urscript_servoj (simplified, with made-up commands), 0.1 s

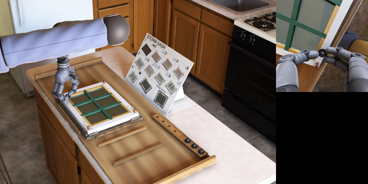R joints 97 19 -111 122 -71 -5 -7, 559 5 75, 0 -1 -100, -95 -30 0, 17, tips 0 -21 159, 15 19 160, -15 19 160. Torso joints 841. Base. Camera -60 -1521 1150, 48 69 -54, 82 -57 1
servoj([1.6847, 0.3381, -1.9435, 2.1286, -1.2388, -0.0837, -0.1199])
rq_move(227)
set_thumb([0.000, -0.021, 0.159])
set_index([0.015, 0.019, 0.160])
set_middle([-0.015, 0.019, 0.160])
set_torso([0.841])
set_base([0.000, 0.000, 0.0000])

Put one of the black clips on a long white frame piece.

servoj([1.6702, 0.3356, -1.9480, 2.1208, -1.2318, -0.0969, -0.1257])
rq_move(251)
set_thumb([0.000, -0.015, 0.156])
set_index([0.015, 0.014, 0.158])
set_middle([-0.015, 0.014, 0.158])
